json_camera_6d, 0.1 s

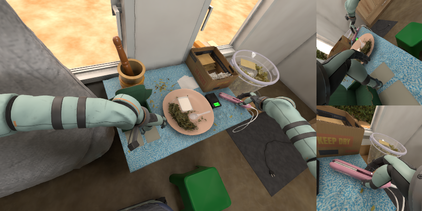R 428 -24 697, -48 24 84, 52 -69 50, 25, tips 10 19 104, 20 56 105, 4 59 105. L -21 91 501, -15 51 85, -91 27 -32, 67, tips 13 1 105, 18 -79 105, 4 -79 106. Base. Head -17 30. Camera 535, 15 -50 -85
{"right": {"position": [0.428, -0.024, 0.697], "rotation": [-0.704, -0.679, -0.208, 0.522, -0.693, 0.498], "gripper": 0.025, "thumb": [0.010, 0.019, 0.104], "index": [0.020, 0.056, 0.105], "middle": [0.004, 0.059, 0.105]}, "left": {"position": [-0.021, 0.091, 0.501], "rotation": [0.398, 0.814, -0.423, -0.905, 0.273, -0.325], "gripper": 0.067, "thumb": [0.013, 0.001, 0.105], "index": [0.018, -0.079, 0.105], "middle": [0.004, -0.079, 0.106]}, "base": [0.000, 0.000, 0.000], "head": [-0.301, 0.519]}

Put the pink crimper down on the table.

{"right": {"position": [0.427, -0.024, 0.698], "rotation": [-0.703, -0.680, -0.208, 0.522, -0.692, 0.499], "gripper": 0.027, "thumb": [0.010, 0.018, 0.104], "index": [0.020, 0.056, 0.105], "middle": [0.004, 0.059, 0.105]}, "left": {"position": [-0.021, 0.091, 0.502], "rotation": [0.398, 0.814, -0.423, -0.905, 0.273, -0.325], "gripper": 0.067, "thumb": [0.013, 0.000, 0.105], "index": [0.017, -0.079, 0.106], "middle": [0.004, -0.079, 0.106]}, "base": [0.000, 0.000, 0.000], "head": [-0.301, 0.520]}
